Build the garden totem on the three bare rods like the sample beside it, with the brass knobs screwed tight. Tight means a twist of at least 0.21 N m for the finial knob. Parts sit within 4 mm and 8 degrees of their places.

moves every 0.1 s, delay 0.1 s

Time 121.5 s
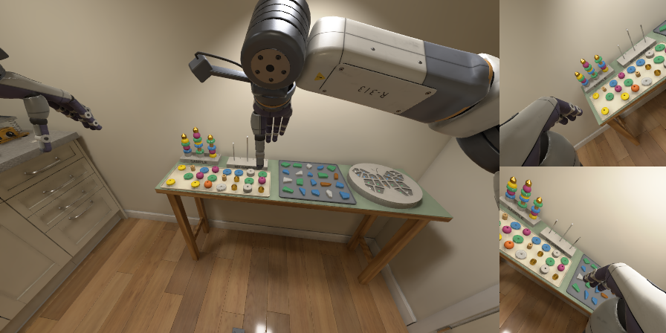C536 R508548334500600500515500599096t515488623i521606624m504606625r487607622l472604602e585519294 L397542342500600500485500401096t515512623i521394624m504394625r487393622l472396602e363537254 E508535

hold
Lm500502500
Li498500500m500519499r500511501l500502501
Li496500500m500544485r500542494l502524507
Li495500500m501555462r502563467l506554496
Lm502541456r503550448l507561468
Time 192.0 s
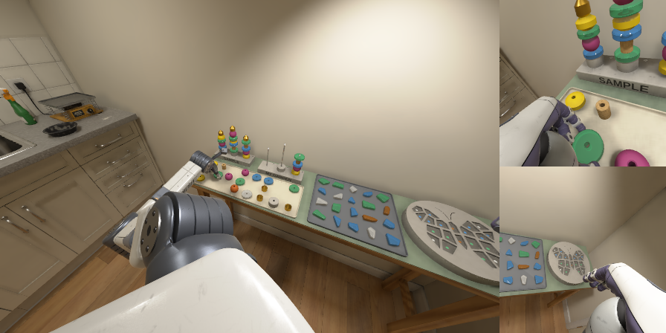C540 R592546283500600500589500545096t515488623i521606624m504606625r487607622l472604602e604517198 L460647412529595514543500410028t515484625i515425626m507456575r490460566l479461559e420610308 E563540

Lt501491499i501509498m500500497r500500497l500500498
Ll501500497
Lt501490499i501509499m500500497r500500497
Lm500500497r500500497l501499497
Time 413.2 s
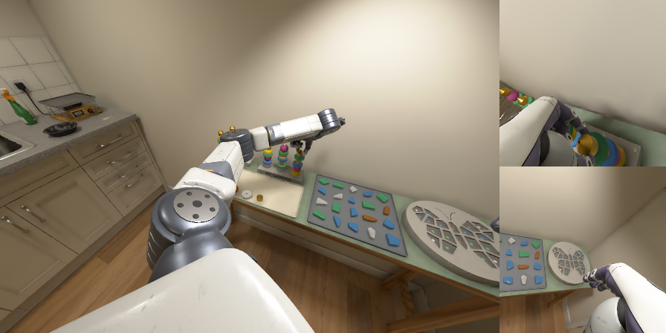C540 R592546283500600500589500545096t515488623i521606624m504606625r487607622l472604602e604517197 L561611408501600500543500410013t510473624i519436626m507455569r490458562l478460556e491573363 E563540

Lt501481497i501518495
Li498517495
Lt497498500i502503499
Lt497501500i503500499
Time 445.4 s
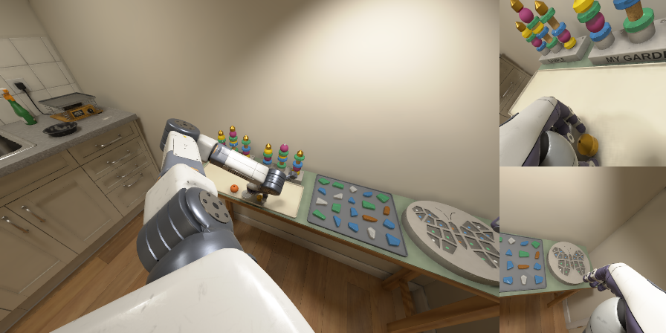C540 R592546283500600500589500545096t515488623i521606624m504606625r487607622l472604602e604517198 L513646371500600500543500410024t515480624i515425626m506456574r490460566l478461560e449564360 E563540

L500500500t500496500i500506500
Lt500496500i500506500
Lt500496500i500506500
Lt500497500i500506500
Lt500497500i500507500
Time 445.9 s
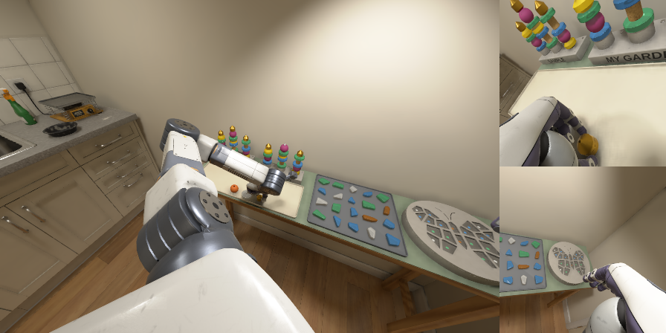C540 R592546283500600500589500545096t515488623i521606624m504606625r487607622l472604602e604517198 L513646371500600500543500410017t515476624i515432626m506456574r490460566l478461560e449564360 E563540

Lt500496500i500502499
Lt500498500i501505499
Lt501492498i502509497m500500498r500500499l500500498
Lt501488497i502514496m500500497r500500497l501500497
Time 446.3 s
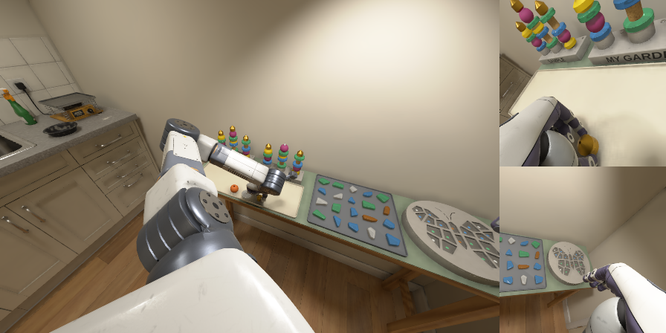C540 R592546283500600500589500545096t515488623i521606624m504606625r487607622l472604602e604517198 L513646371500600500543500410015t515475625i515434626m506456574r490460566l478461560e449564360 E563540

Lt501487497i502514496m500500497
L500494500t501487497m500500497r500500497l501499497
L501486501m500500497r500500497
L505474508m500500497l501499498
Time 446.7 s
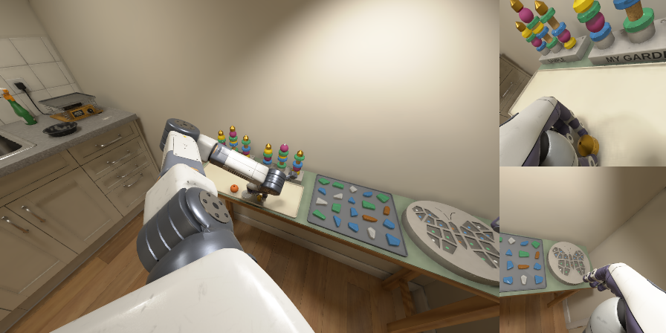C540 R592546283500600500589500545096t515488623i521606624m504606625r487607622l472604602e604517197 L513646371500600500543500410014t515475624i516436625m506456571r490460563l479461557e449564360 E563540

L511464517m500500497r500500497l500500498
L517458527
L521458532m500500497r500499497l500500498
L523459534
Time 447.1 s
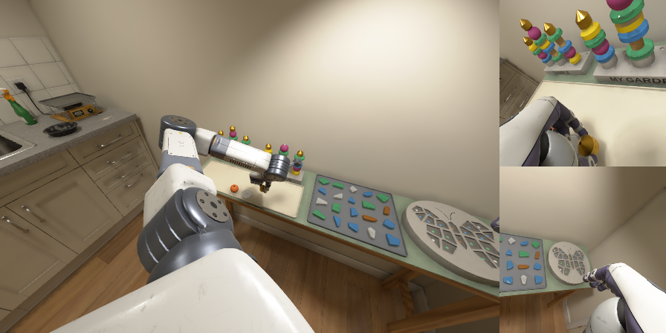C540 R592546283500600500589500545096t515488623i521606624m504606625r487607622l472604602e604517198 L517633378500600500543500410014t515475624i516436625m507456567r490460559l479460554e448561360 E563540

L523458535t501486497m500500497r500499498l500499498
L523458535e520503507
L523458535500500500500e524503507
L523458534m500499499r499499499l500499499e528506507
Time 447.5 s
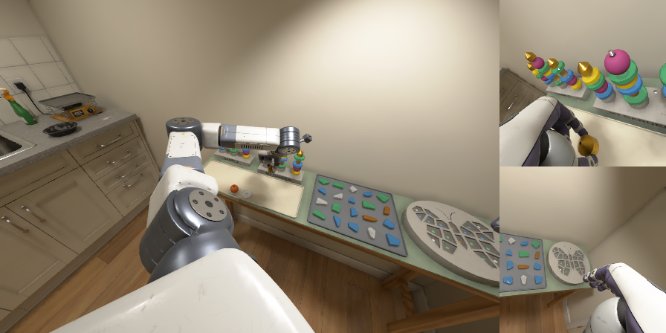C540 R592546283500600500589500545096t515488623i521606624m504606625r487607622l472604602e604517197 L526616391500600500543500410013t515475624i516436625m507456564r490459557l478459552e454563362 E563540

L523460534e532506507
L524466537
L526474539r500498499
L523485534
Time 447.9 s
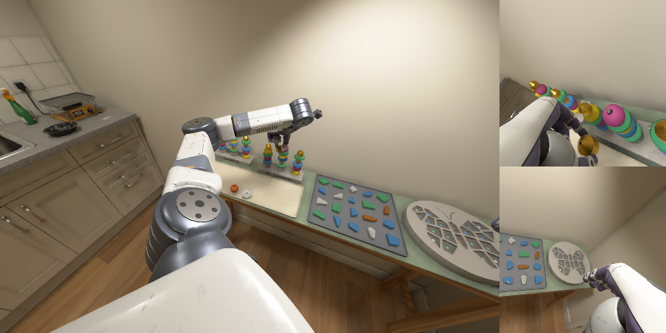C540 R592546283500600500589500545096t515488623i521606624m504606625r487607622l472604602e604517198 L536600405500600499543499410014t515474624i516436625m507455563r490458556l478458551e466565364 E563540

L517494525
L509499515
L503501506
hold
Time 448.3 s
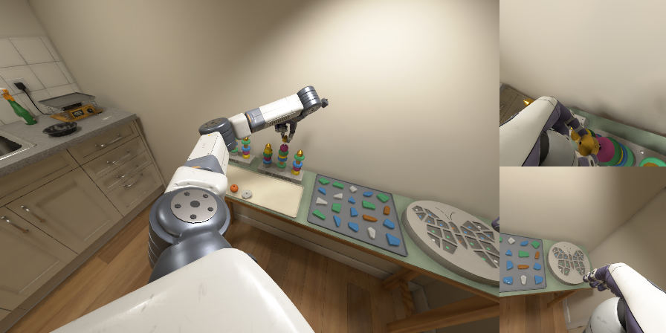C540 R592546283500600500589500545096t515488623i521606624m504606625r487607622l472604602e603517197 L543596416500600499543499410014t515474624i516436625m507455563r490457555l478458551e477566365 E563540

hold
hold
L500502500
L499504500
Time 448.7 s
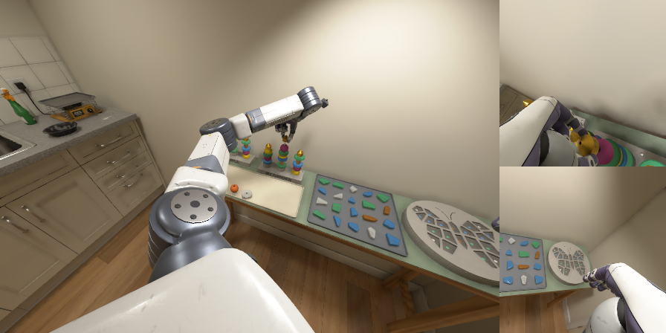C540 R592546283500600500589500545096t515488623i521606624m504606625r487607622l472604602e603517198 L543597416500600500543500410014t515474624i516436625m507455563r490457555l478458551e477566365 E563540

L499506500
L500506500
L500506499t502486496
L500506499
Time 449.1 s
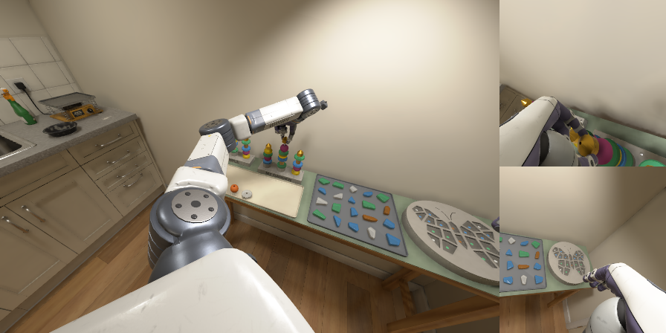C540 R592546283500600500589500545096t515488623i521606624m504606625r487607622l472604602e604517197 L543599416500600500543500410014t515474624i516436625m507455563r490457555l478458551e477566365 E563540

L500505500
L500504500
hold
hold
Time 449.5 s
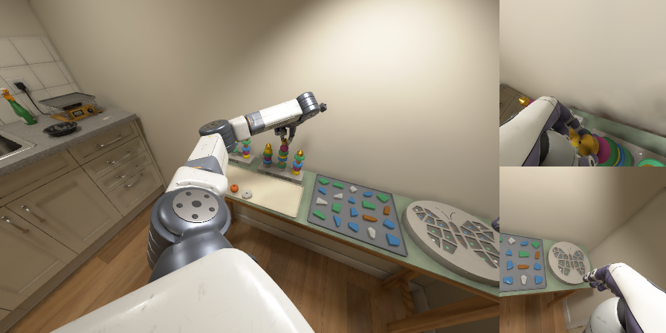C540 R592546283500600500589500545096t515488623i521606624m504606625r487607622l472604602e604517198 L543601416500600500543500410013t516474624i516436626m507455563r490457555l478458551e477567365 E563540

hold
Lt501493498i501507498m500500501r500500501l500500501
Lt500504500i500496500m500500502r500501502l500501502
Lt500505500i500495500m500500503r500501502
Lt501504500i499496500r500501502l501501502
Lm500500502r500500502
Lt502501500m500500502l501500502
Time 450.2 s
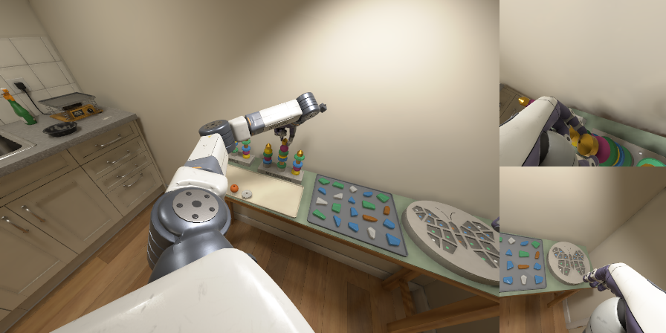C540 R592546283500600500589500545096t515488623i521606624m504606625r487607622l472604602e603517197 L543601416500600500543500410020t516478624i515431626m507455566r490458558l478459553e477567365 E563540

Lt501499500i499502500r500500501
Lt501493499i501507499m500500502r500500501
Lt500486498i502514498
Lt500483497i503517497r500500501l500500501
Lt496485497i502516496
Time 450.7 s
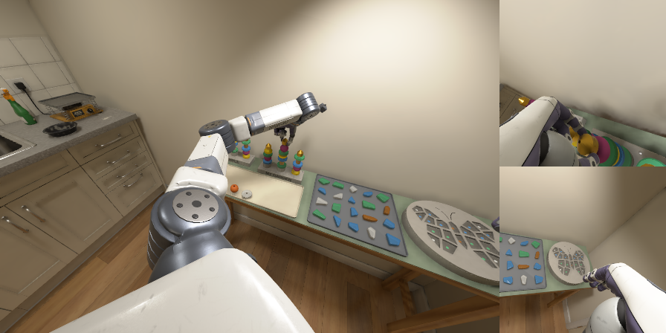C540 R592546283500600500589500545096t515488623i521606624m504606625r487607622l472604602e603517198 L543601416500600500543500410014t518474623i515435625m507455568r490458560l479459555e477567365 E563540

Lm500500501
Lt496485496i504516495
Lt496484496
Lt496483496i505516495
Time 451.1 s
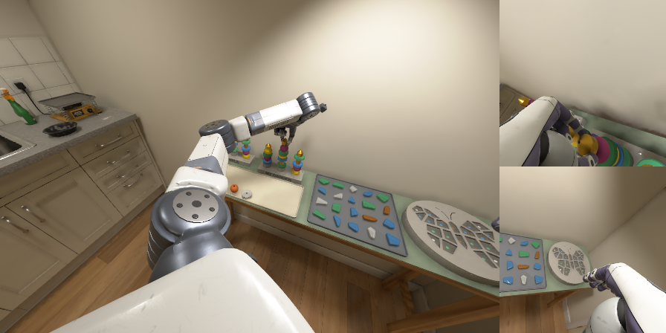C540 R592546283500600500589500545096t515488623i521606624m504606625r487607622l472604602e603517197 L543601416500600500543500410013t515474624i516436626m507455569r490458561l478460555e477567365 E563540

Lt496482497i503517495
Lt498481497i503518495r500500501
Lt500481497i501518495
Lt502481497i498518495
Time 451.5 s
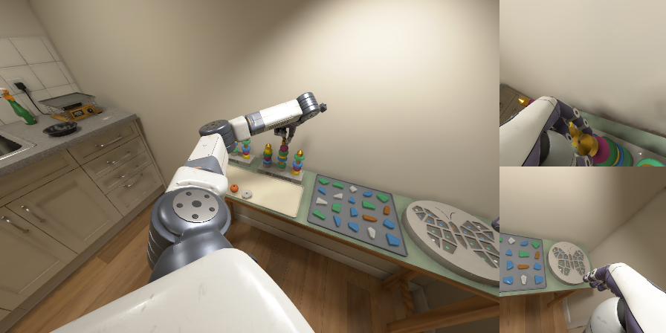C540 R592546283500600500589500545096t515488623i521606624m504606625r487607622l472604602e603517198 L543601416500600500543500410010t507471624i525438626m507455569r490458561l478460555e477567365 E563540

Lt496498500i503502500
Lt495501500i504499500
Lt495502499i503498499
Lt500505499i498495499
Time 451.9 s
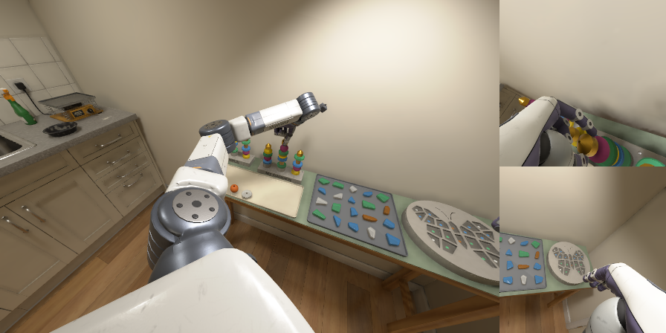C540 R592546283500600500589500545096t515488623i521606624m504606625r487607622l472604602e603517198 L543601416500600500543500410006t500469624i532441626m507455569r490458562l478460556e477567365 E563540

Lt509508500i491492500
Lt516508500i485492500
Lt517505500i486495500
Lt510499499i491502499
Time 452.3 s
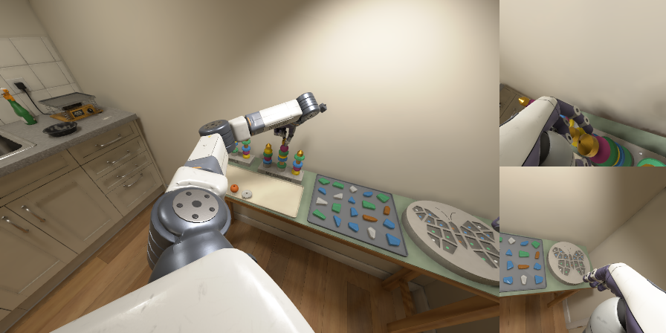C540 R592546283500600500589500545096t515488623i521606624m504606625r487607622l472604602e603517198 L543601416500600500543500410017t507476624i524433626m507455569r490458562l478460556e477567365 E563540

Lt505490498i498510498
Lt501484497i501516497
Lt497485497i502516496
Lt497485497
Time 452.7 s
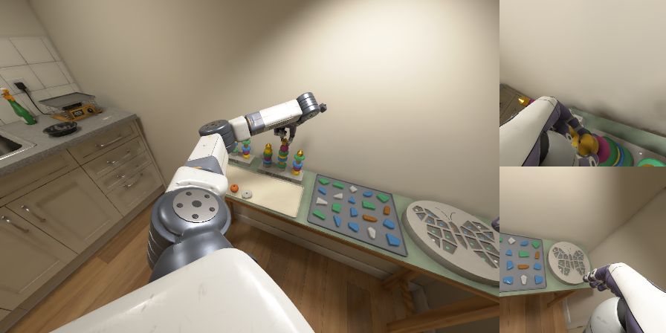C540 R592546283500600500589500545096t515488623i521606624m504606625r487607622l472604602e603517198 L543601416500600500543500410014t517474623i515435625m507455569r490458562l478460556e477567365 E563540

Lt496485497i503515496
Lt496484496i504516495
Lt496483496i505516495
Lt496482496i505517495
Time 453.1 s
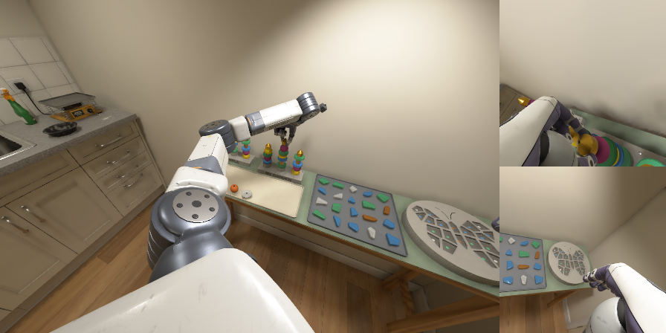C540 R592546283500600500589500545096t515488623i521606624m504606625r487607622l472604602e603517198 L543601416500600500543500410013t514473624i516435626m507455569r490458562l478460556e477567365 E563540

Lt497481497i504517495
Lt499481497i502518495
Lt501481497i499518495
Lt496497500i503504500
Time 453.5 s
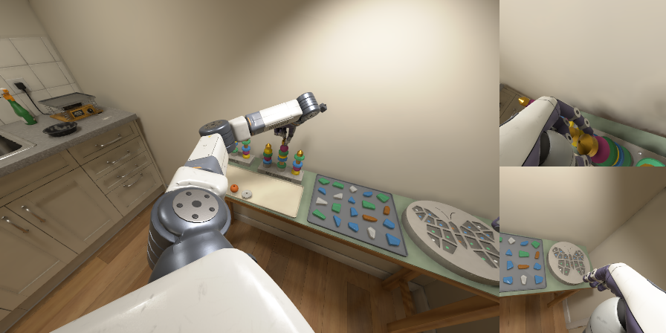C540 R592546283500600500589500545096t515488623i521606624m504606625r487607622l472604602e603517198 L543601416500600500543500410008t505470624i527439626m507455569r490458562l478460556e477567365 E563540

Lt496500500i503500500
Lt496502500i504498500
Lt499504500i501496500
Lt506507500i495493500
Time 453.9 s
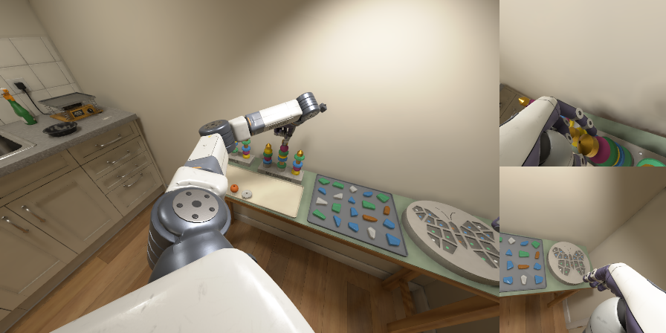C540 R592546283500600500589500545096t515488623i521606624m504606625r487607622l472604602e603517198 L543601416500600500543500410006t499469624i532440626m507455569r490458562l478460556e477567365 E563540

Lt514508500i487492500
Lt517507500i484494500
Lt513502499i489499499
Lt506494499i495507499
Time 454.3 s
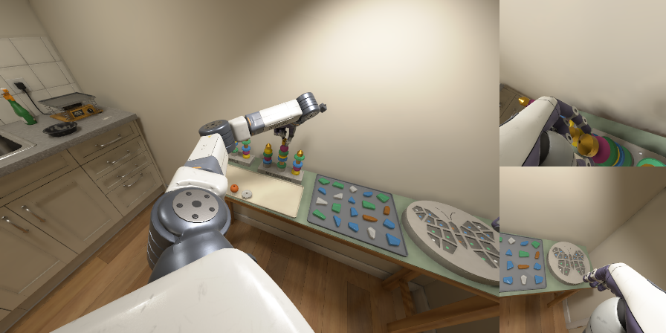C540 R592546283500600500589500545096t515488623i521606624m504606625r487607622l472604602e603517198 L543601416500600500543500410018t511477624i520431626m507455569r490458562l478460556e476567365 E563540

Lt502486497i500515497
Lt501483497i502517497
Lt497485497i503515496
Li503515495
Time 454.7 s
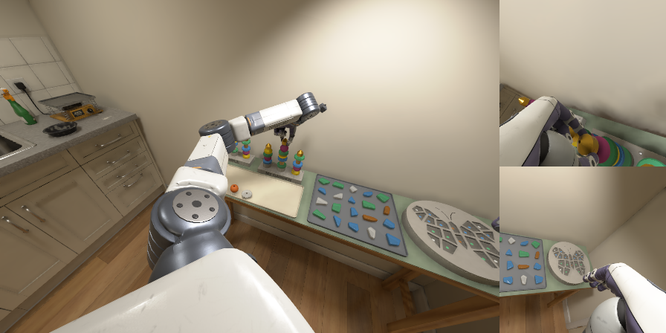C540 R592546283500600500589500545096t515488623i521606624m504606625r487607622l472604602e603517198 L543601416500600500543500410014t517474624i515436626m507455569r490458562l478460556e477567365 E563540

Lt496485496i504516495
Lt496484496i504516495
Lt496482496i504516495
Lt497482497i503517495
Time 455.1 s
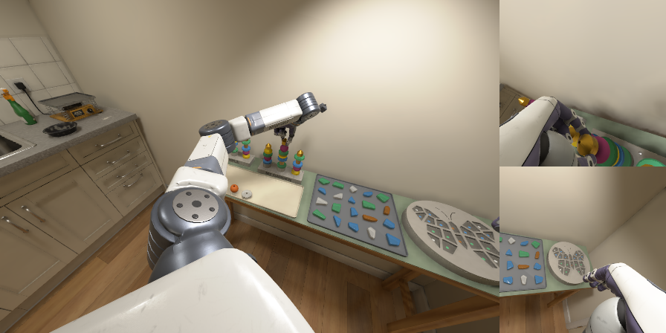C540 R592546283500600500589500545096t515488623i521606624m504606625r487607622l472604602e603517198 L543601416500600500543500410013t512473624i519436626m507455569r490458562l478460556e477567365 E563540

Lt499481497i502518495
Lt501481497
Lt503482497i497517495
Lt496498500i503501500
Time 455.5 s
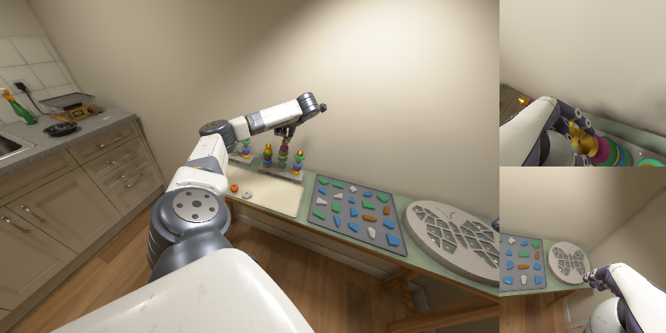C540 R592546283500600500589500545096t515488623i521606624m504606625r487607622l472604602e603517198 L543601416500600500543500410007t504469624i528440626m507455569r490458562l478460556e477567365 E563540

Lt495501500i505499500
Lt496503500i503497500
Lt502506500i497494500
Lt510508500i489492500
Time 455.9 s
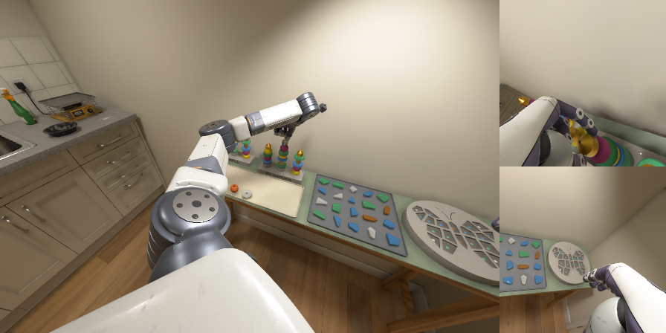C540 R592546283500600500589500545096t515488623i521606624m504606625r487607622l472604602e603517198 L543601416500600500543500410007t498469624i533440626m507455569r490458562l478460556e477567365 E563540

Lt517508500i484493500
Lt516504499i487497499
Lt509497499i493504499
Lt503489498i499512498
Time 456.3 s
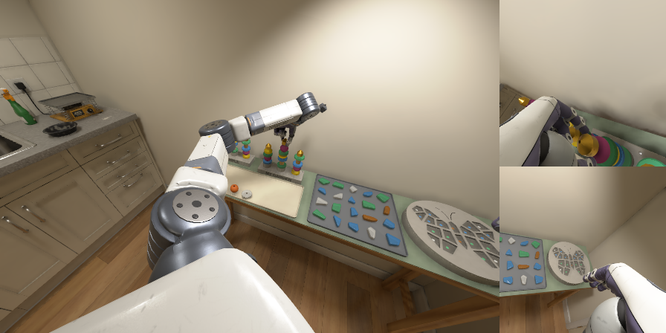C540 R592546283500600500589500545096t515488623i521606624m504606625r487607622l472604602e603517198 L543601416500600500543500410019t514477624i517432626m507455569r490458562l478460556e476567365 E563540

Lt501484497i502516497
Lt497485497i502516496
hold
Lt496485496i503515495
